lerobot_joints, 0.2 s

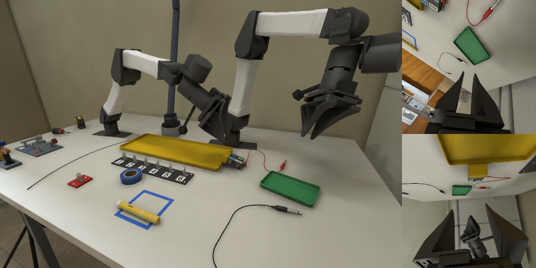R joints 70 45 58 24 79 -14, 252 296 113, 8 80 -60, -100 4 -8, 68. L joints -54 11 88 77 63 -40, 281 514 146, 40 -22 -89, -15 94 -30, 21. Camera 771 382 318, -89 -27 -36, -28 96 -3
{"right_j1.pos": 70.1, "right_j2.pos": 44.9, "right_j3.pos": 58.2, "right_j4.pos": 24.4, "right_j5.pos": 79.0, "right_j6.pos": -14.3, "right_grip.pos": 91, "left_j1.pos": -53.8, "left_j2.pos": 10.6, "left_j3.pos": 88.0, "left_j4.pos": 77.2, "left_j5.pos": 63.0, "left_j6.pos": -40.4, "left_grip.pos": 28}

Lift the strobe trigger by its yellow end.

{"right_j1.pos": 72.0, "right_j2.pos": 48.9, "right_j3.pos": 50.9, "right_j4.pos": 33.9, "right_j5.pos": 83.2, "right_j6.pos": -10.6, "right_grip.pos": 91, "left_j1.pos": -53.8, "left_j2.pos": 10.6, "left_j3.pos": 88.0, "left_j4.pos": 77.2, "left_j5.pos": 63.0, "left_j6.pos": -40.4, "left_grip.pos": 29}
